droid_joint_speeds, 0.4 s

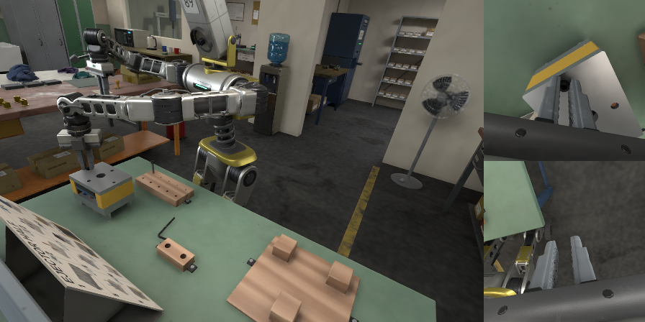R joints 88 72 -61 112 -80 115 29, 365 -340 292, 0 0 -100, 23 -97 0, 17. L joints 89 -5 -96 48 94 -85 -64, 532 -42 134, 0 0 -100, -89 45 0, 12. Torso joints 466. Base. Camera 667 821 590, -62 -63 -47, -74 66 9

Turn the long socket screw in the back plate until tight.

[0.00, 0.00, 0.00, 0.00, 0.00, 0.00, 0.00, 0.84, -0.01, 0.00, 0.02, -0.01, -0.02, -0.01, -1.62, 1.00, -0.001, 0.000, 0.000, 0.000]
